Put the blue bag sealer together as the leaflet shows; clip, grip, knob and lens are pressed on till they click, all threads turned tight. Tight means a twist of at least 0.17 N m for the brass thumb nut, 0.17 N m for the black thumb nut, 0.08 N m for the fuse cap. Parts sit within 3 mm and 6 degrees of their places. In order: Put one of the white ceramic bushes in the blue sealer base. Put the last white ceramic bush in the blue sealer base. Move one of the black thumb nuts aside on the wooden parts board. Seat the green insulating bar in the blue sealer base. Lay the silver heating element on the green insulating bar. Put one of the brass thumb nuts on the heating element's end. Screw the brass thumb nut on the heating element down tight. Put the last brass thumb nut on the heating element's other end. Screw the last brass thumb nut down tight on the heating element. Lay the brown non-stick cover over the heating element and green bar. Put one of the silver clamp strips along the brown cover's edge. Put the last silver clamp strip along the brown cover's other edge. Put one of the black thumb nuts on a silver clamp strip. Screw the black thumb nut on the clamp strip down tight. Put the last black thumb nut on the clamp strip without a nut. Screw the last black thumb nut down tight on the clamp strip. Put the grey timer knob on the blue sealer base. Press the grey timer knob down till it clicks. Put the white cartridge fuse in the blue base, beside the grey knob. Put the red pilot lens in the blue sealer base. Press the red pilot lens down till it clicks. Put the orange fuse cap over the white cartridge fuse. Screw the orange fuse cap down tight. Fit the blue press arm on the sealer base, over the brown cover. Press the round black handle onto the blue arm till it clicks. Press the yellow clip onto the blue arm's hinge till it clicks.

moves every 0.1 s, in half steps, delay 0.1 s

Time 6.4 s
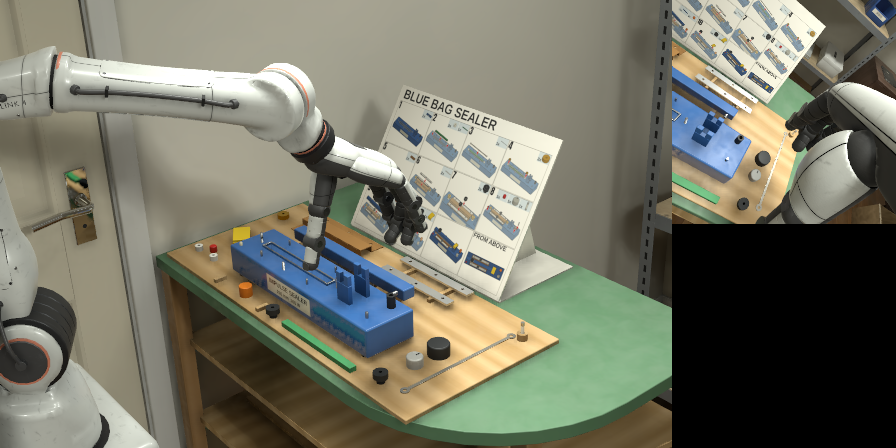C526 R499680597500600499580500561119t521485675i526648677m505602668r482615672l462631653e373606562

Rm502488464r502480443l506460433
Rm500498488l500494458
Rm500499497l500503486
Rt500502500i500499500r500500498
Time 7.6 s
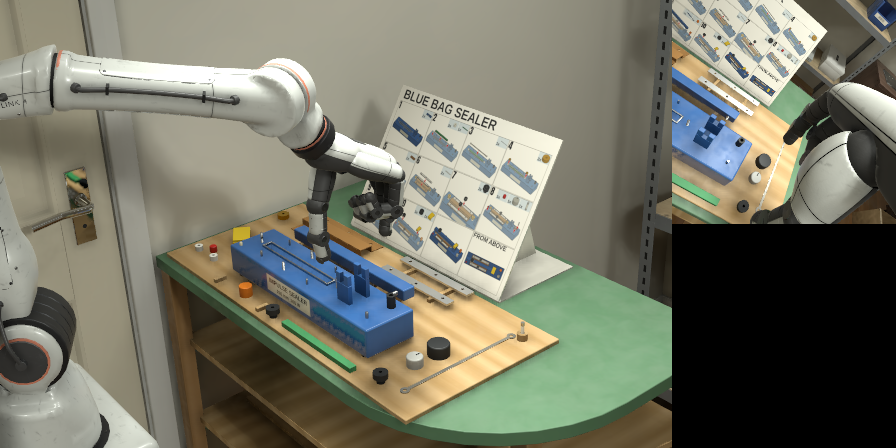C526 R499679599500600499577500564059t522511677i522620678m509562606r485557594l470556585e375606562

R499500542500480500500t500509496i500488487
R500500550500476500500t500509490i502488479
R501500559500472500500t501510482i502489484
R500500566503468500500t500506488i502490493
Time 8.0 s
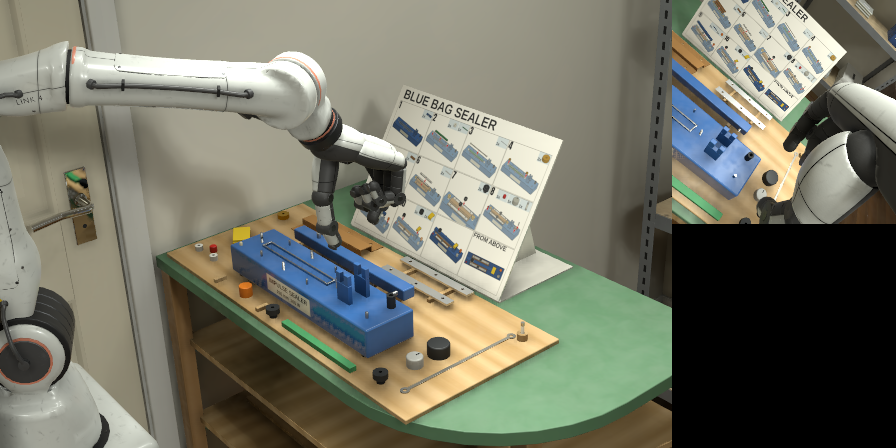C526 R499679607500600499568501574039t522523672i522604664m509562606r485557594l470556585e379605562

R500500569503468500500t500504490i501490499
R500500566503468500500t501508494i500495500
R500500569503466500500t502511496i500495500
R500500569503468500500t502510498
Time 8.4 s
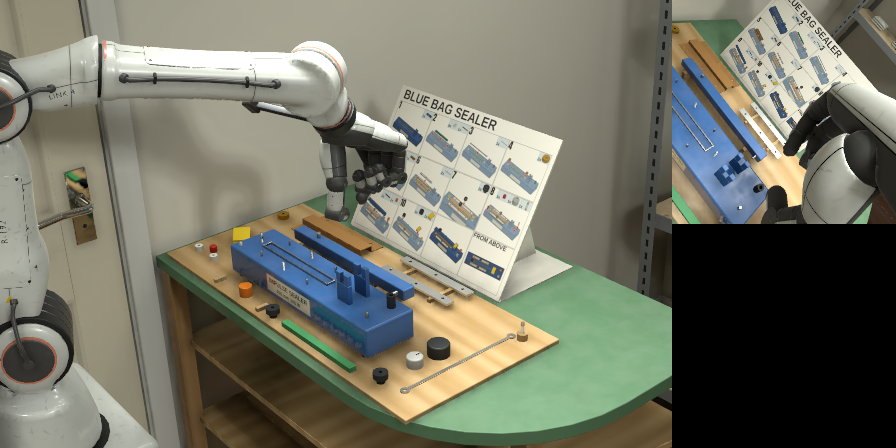C526 R499679622501600499548501588024t523532657i524592657m509562606r485557594l470556585e388606564

R498498568501468501500t501506499
R498498568501468501500t500502499
R500500569503466500500t500501500
R501500568503468500500t500502500
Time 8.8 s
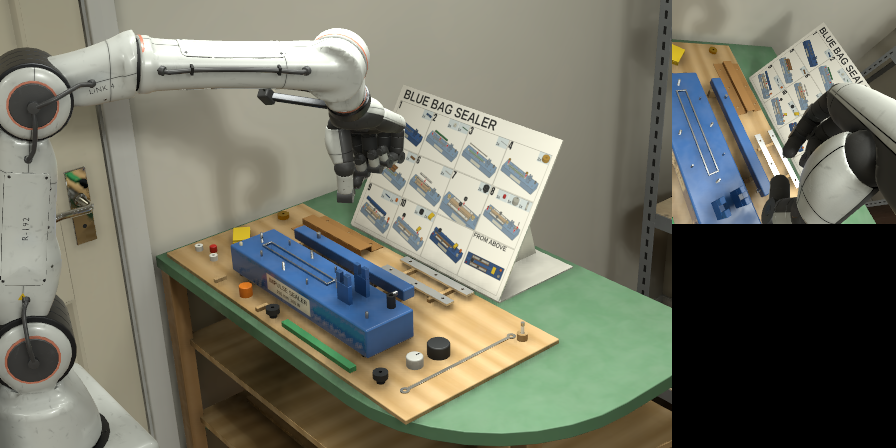C526 R499679639500600499521501598013t524542654i524590657m509562606r485557594l470556585e402608571

R500498569503468500500t500501499i501495498m500500499r500500499l500500499
R498498568503468500500t500501500i500499499m500501500
R498500568501466499500t500502499i500497498m500500499
R500500566500468500500t500501501i500501501m500500501l501500500
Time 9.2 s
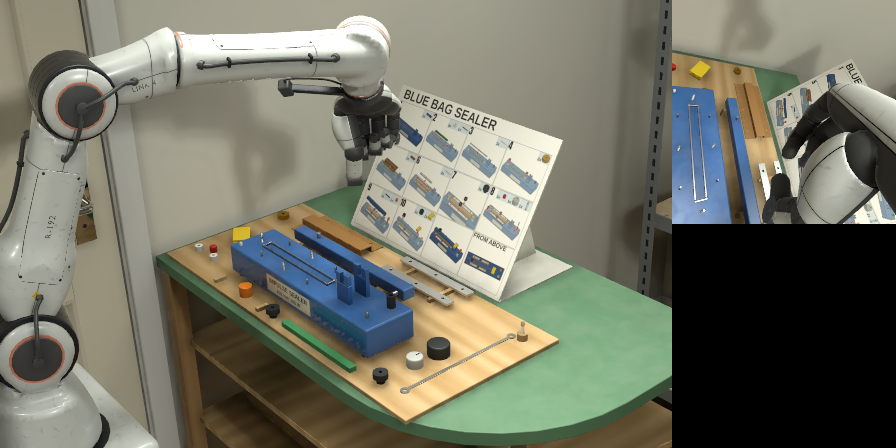C526 R499679653501600499499501600010t524543654i525588656m509562605r486557594l469556584e411611576

R500500566501468501500
R500498566503468500500i500501501
R498498562503470500500
R497500552501474501500
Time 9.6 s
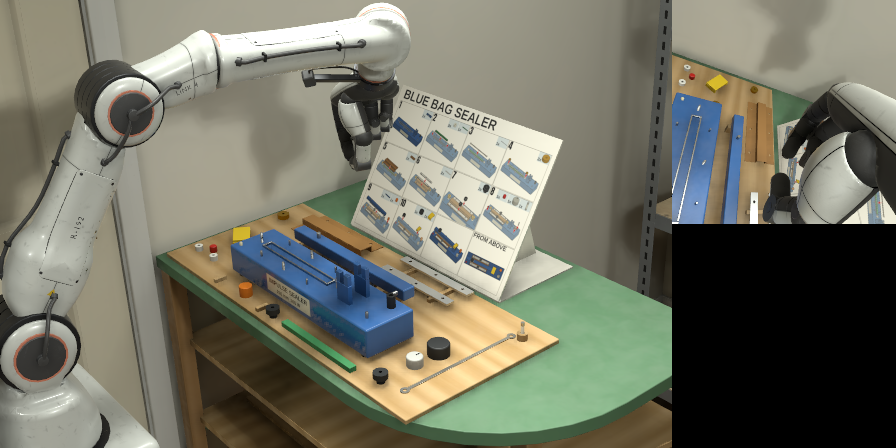C526 R499679670501600499471501596010t524544655i525589657m509562605r486557594l470556584e426621589

R499504542501480501500
R499508537501484501500
R499514525501488499500
R500522517501490499500
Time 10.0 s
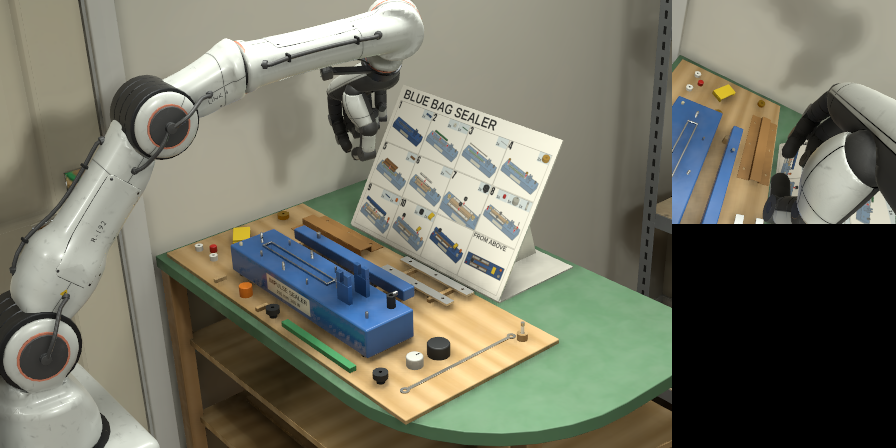C526 R499680679500600499458501591010t524544655i525589657m509562606r486557594l470556584e432627595

R500522508
R500522503
R499514499
R499508496
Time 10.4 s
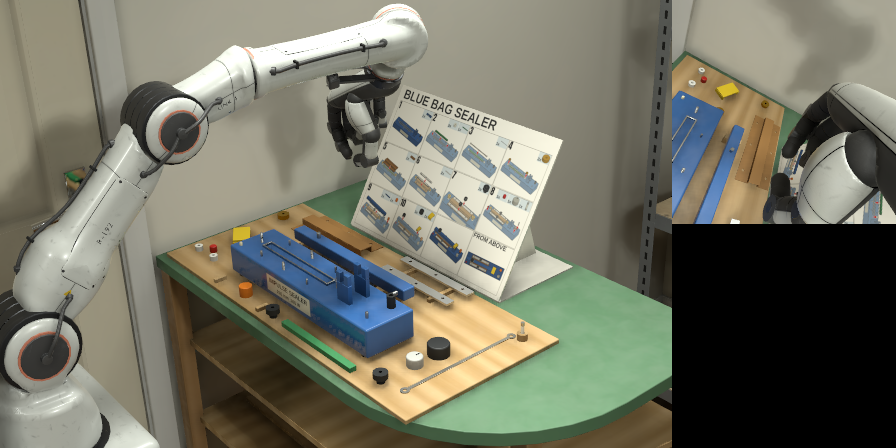C526 R499686682501600500454501589010t524544655i525589657m509562606r486557594l470556584e433629597

hold
hold
R499498499
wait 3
R497496497
R499496496
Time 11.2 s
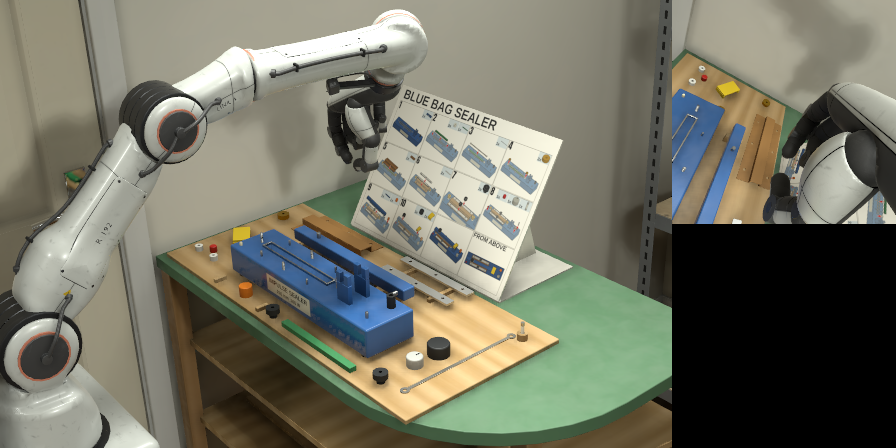C526 R499687682501600500454501589010t524544655i525589657m509562606r486557594l470556584e433629597

R499496496
hold
hold
R497494497t500499500i500501500
R496490498
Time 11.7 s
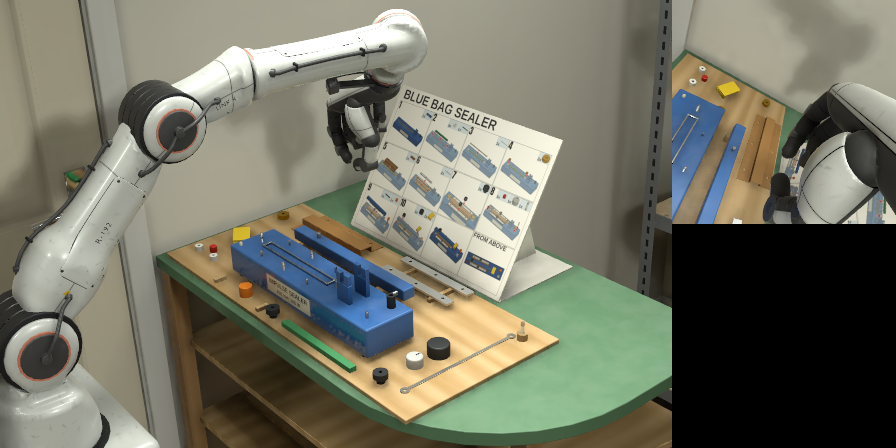C526 R499686681501600500454501589010t524544655i525589657m509562606r486557594l470556584e433629597

R492490500500502500500
R484496504500504500500
R467498509500510500500
R449498516500516500500
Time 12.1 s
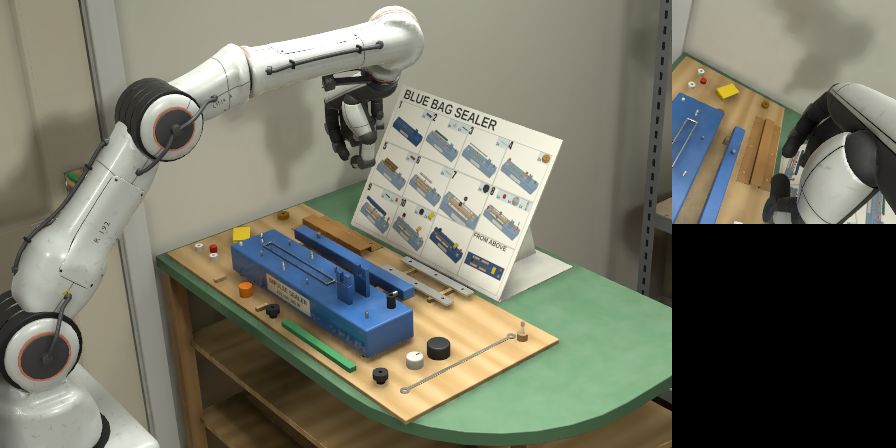C526 R497685682501600500455501589011t524543655i525590657m509562606r486557594l470556584e431627596

R429496524503522500500
R414498529503526500500
R406500532503530500500
R404502533501530499500
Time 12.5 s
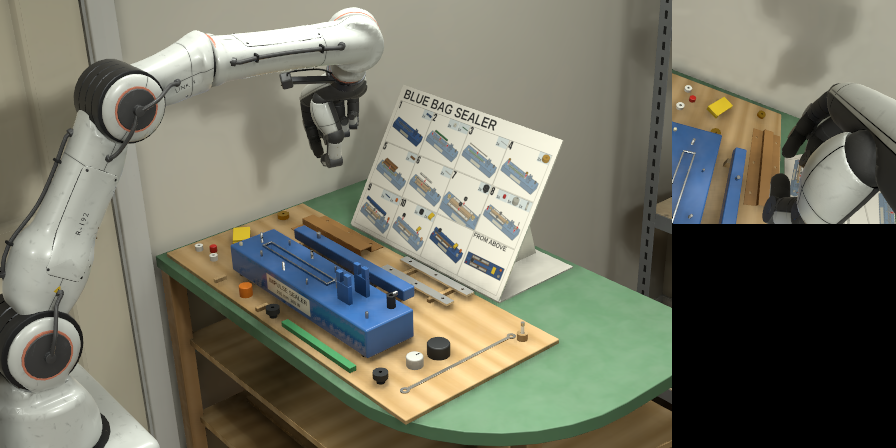C526 R483686687500600500470500595011t524543655i525590657m509562606r486557594l470556584e418617591

R400514534503530500500
R399530536503532500500
R402548533503532500500
R400562534503530500500
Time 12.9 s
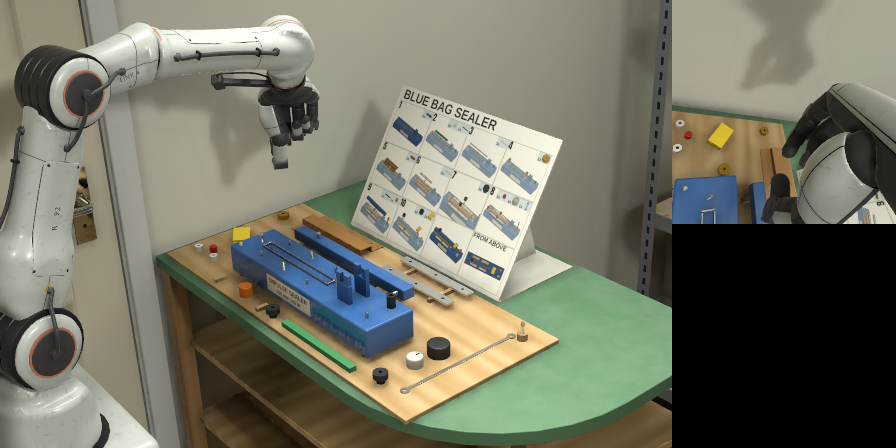C526 R462689695500600501493499600011t524543655i525590657m509562606r486557594l470556584e402610585

R402572533503530500500
R403578532501530499500
R419568528503526497500
R432558524504522499500
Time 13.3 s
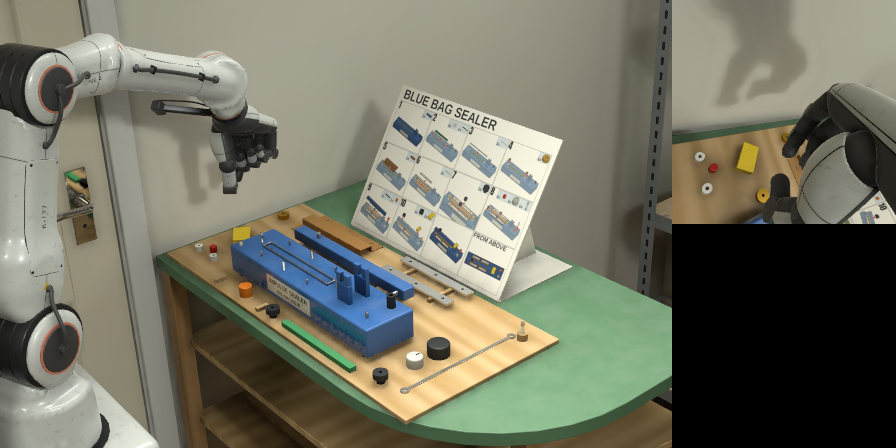C526 R438707703500600501519499598011t524543655i525590657m509562606r486557594l470556584e392608582

R442554520503520500500
R447556517501516499500
R452560516501514499500
R462558512503512500500
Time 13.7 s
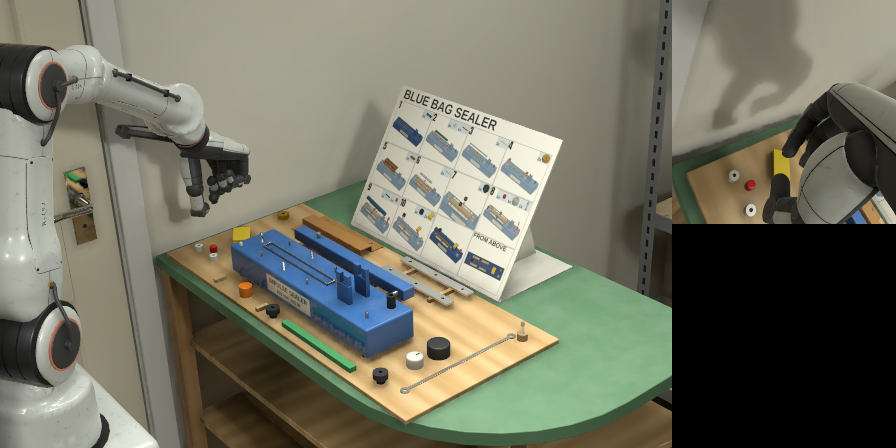C526 R426719707501600502533497594011t524543655i525590657m509562606r486557594l470556584e390609586

R474554508503508500500
R489542503500506500500
R494528500
R499512499
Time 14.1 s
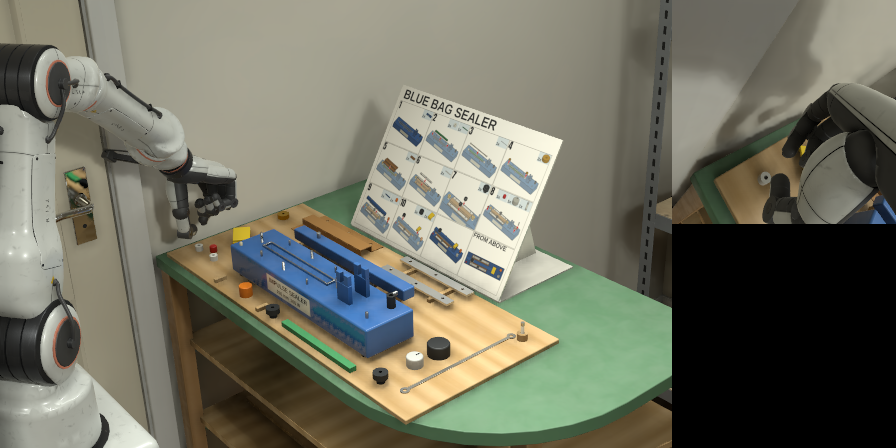C526 R421729709501600503538497593011t524543655i525590657m509562606r486557594l470556584e390610591

R500502497
hold
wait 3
R503498497
hold
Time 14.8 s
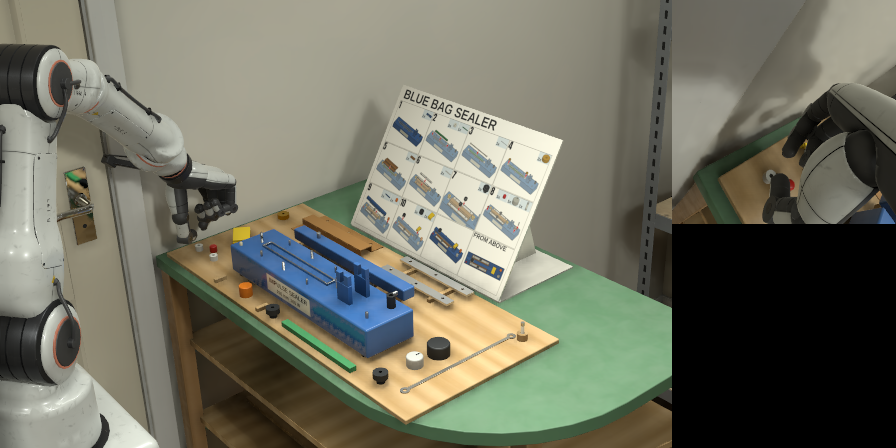C526 R421731709501600503538497592011t524543655i525590657m509562606r486557594l470556584e391610592

hold
hold
R500514497
R500528494
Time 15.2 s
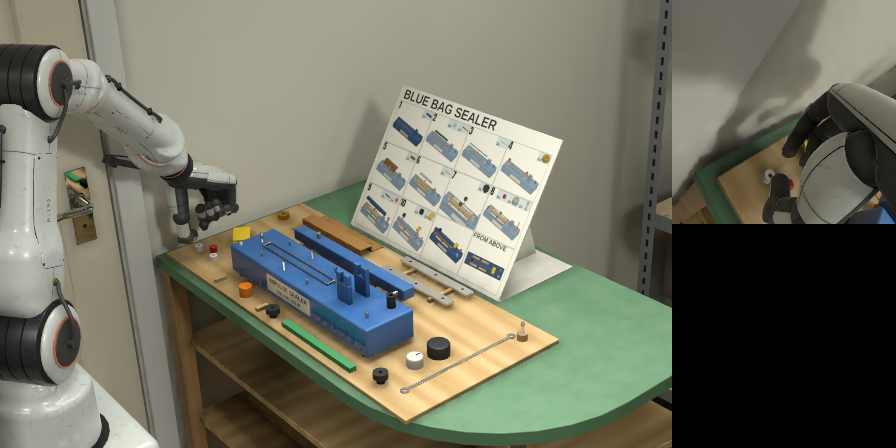C526 R421732709501600503538497592011t524543655i525590657m509562606r486557594l470556584e391611592

R502532493
R503524497
R501518499
R500514497501500499500
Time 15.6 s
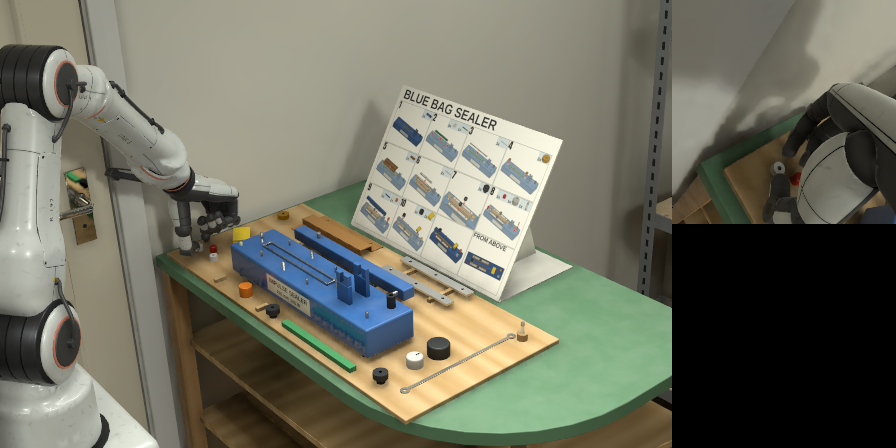C526 R421738709501600502538497592011t524543655i525590657m509562606r486557594l470556584e392612595

R500508497
R499506499
Ri499500500
hold
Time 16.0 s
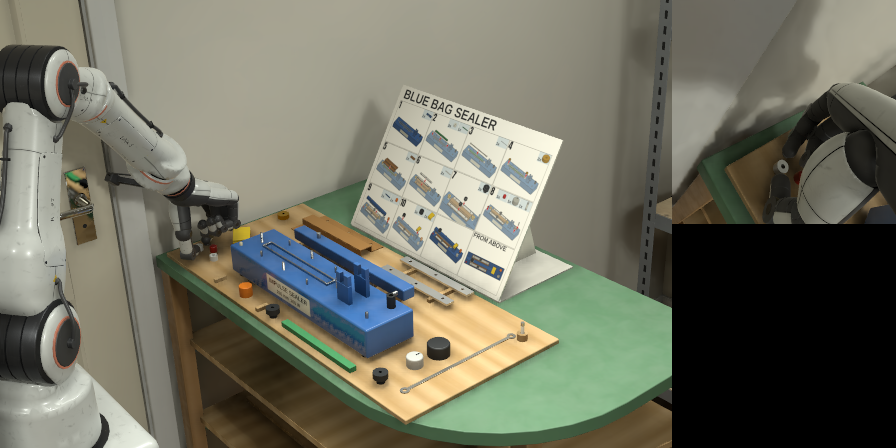C526 R421739709502600503538496592012t524543654i525590656m509562606r486557594l470556584e392612596

hold
Rt501505500i501495500
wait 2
R502504496i500495500
hold
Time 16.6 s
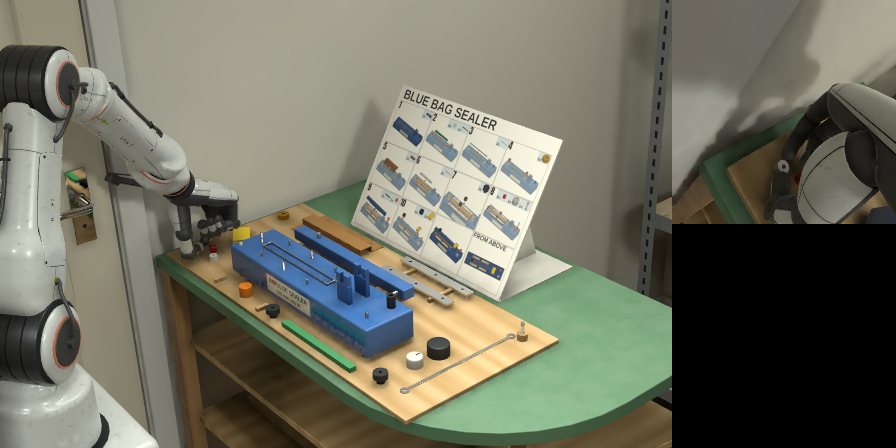C526 R421739709502600503538496592005t524547654i525585656m509562606r486557594l470556584e392612596

Rt500503500i500495500
Rt500503500
Rt500504500i500495500
Rt500504500
Rt500500499i500499499m500500499
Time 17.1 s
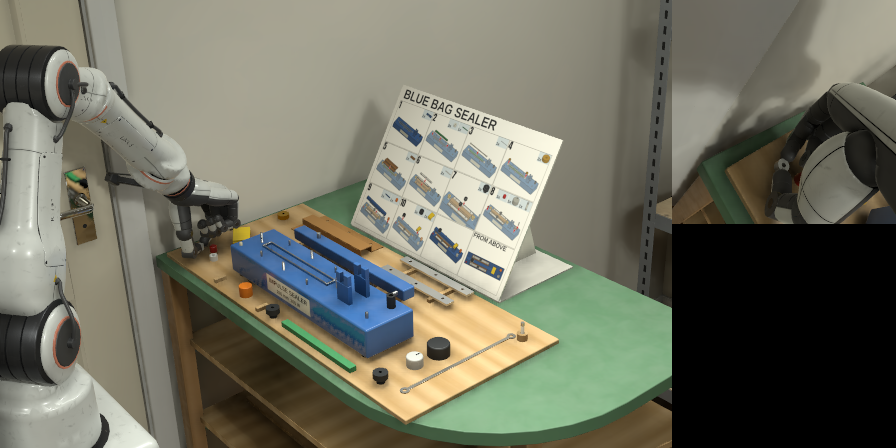C526 R421739709502600504538496592002t524549655i525583657m509562605r486557594l470556584e392612596

Rt501502498i501497498m500500496r500501497l500500497
Ri501496498m500499495r500500496l501500496
Rt501503499m500500495r500500496l501501496
Rm500500495r500500496l501501496
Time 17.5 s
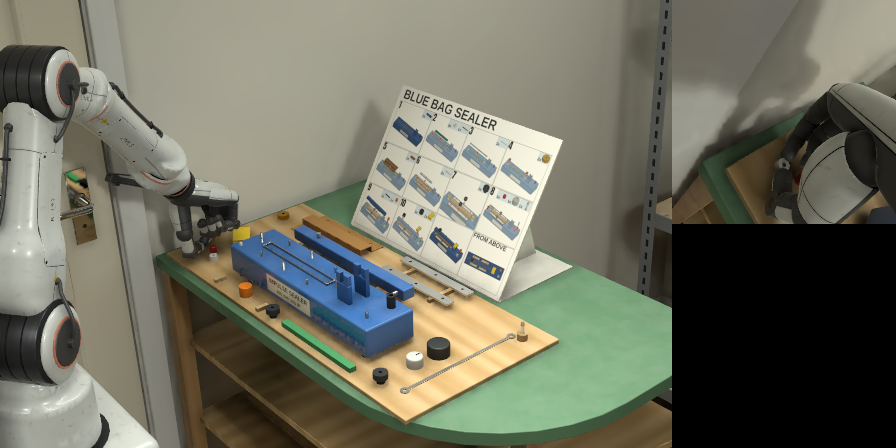C526 R421740709502600503538496592001t524550653i526582655m509561602r486557591l470556582e392612596

Rm500500496r500501496
Rm500500496r500501496l501501497
Rm500500496r500501496l500501497
R499498496m500500496r500501496l500501497
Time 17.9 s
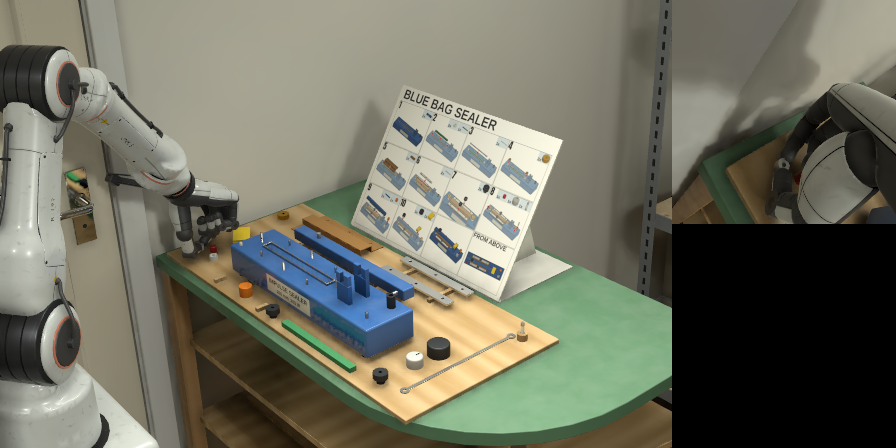C526 R421740709502600503538496592001t524550653i526582655m509561596r486558586l470557578e392612596

R499488496m500500496r500501496l500501497
R504474493
R514458489501504501500i500496499m500502497r500502497l500501498
R529446478501510501500
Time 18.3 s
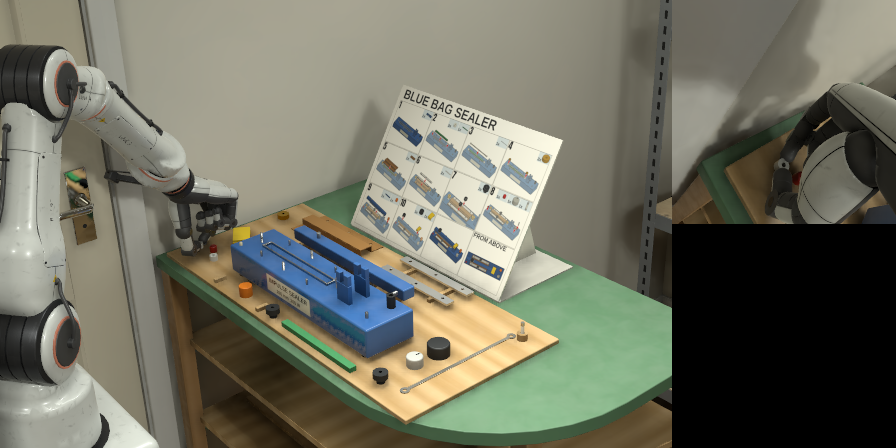C526 R422737709502600503538496592001t525550654i526582656m509561591r486559581l469558574e391611594

R545434463500516500500
R563432451499522499500
R576436441499526499500
R586448437500528500500
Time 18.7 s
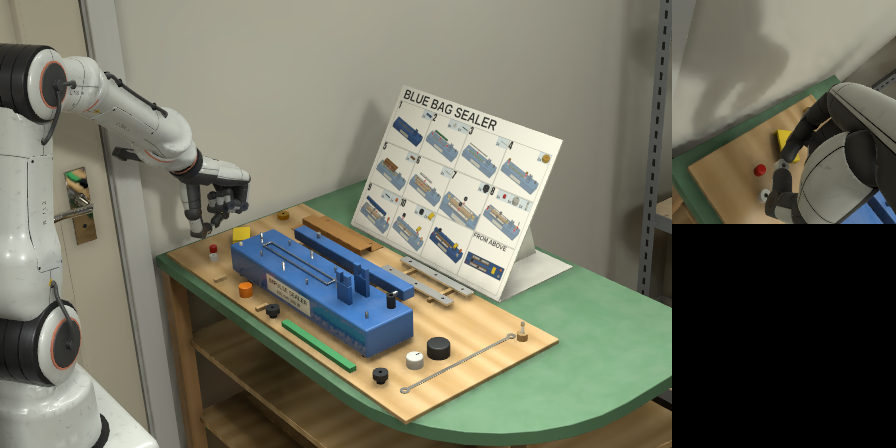C526 R431724702502600504548496588002t525550654i526582656m509563589r486560580l469559572e390608584

R585464438500528500500
R578478443497526500500
R562490452496520498500
R543498467497514497500
